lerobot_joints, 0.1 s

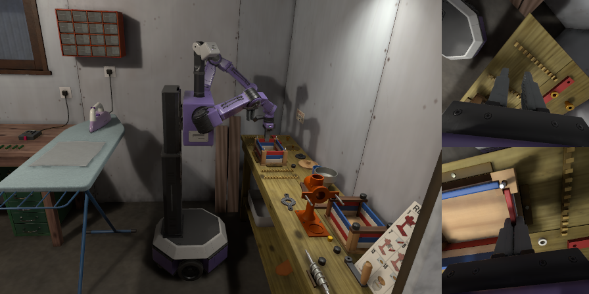R joints 117 -16 49 64 -19 -76 80, 502 108 87, 0 0 -100, 0 100 0, 6. L joints 167 25 -4 118 -15 -59 -34, 428 337 161, 0 0 -100, 86 51 0, 24. Torso joints 659. Base. Camera 10 -1675 760, 10 92 -38, 100 -9 4
{"right_j1.pos": 116.6, "right_j2.pos": -15.8, "right_j3.pos": 48.6, "right_j4.pos": 64.4, "right_j5.pos": -19.3, "right_j6.pos": -76.3, "right_j7.pos": 80.0, "right_grip.pos": 7, "left_j1.pos": 167.3, "left_j2.pos": 25.1, "left_j3.pos": -4.5, "left_j4.pos": 118.1, "left_j5.pos": -15.0, "left_j6.pos": -59.1, "left_j7.pos": -33.6, "left_grip.pos": 26, "t1.pos": 659.2, "forward.pos": 0.0, "left.pos": 0.0, "turn_left.pos": 0.0}

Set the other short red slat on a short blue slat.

{"right_j1.pos": 116.7, "right_j2.pos": -15.6, "right_j3.pos": 48.5, "right_j4.pos": 64.8, "right_j5.pos": -19.4, "right_j6.pos": -76.0, "right_j7.pos": 79.9, "right_grip.pos": 26, "left_j1.pos": 167.3, "left_j2.pos": 25.1, "left_j3.pos": -4.5, "left_j4.pos": 118.0, "left_j5.pos": -14.9, "left_j6.pos": -59.1, "left_j7.pos": -33.6, "left_grip.pos": 26, "t1.pos": 659.0, "forward.pos": 0.0, "left.pos": 0.0, "turn_left.pos": 0.0}
